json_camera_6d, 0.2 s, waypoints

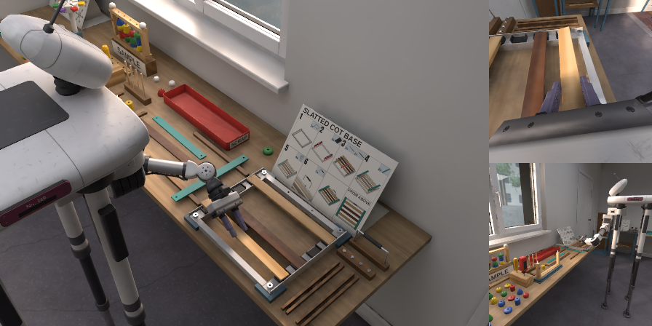R -19 224 1601, 49 86 -15, -74 32 -60, 37. Base. Camera 1310, 0 -73 -68
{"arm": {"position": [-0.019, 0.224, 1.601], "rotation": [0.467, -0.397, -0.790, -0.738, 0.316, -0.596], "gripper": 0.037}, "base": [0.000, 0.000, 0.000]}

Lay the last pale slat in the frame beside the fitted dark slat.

{"arm": {"position": [-0.017, 0.229, 1.601], "rotation": [0.463, -0.402, -0.790, -0.739, 0.317, -0.595], "gripper": 0.000}, "base": [0.000, 0.000, 0.000]}
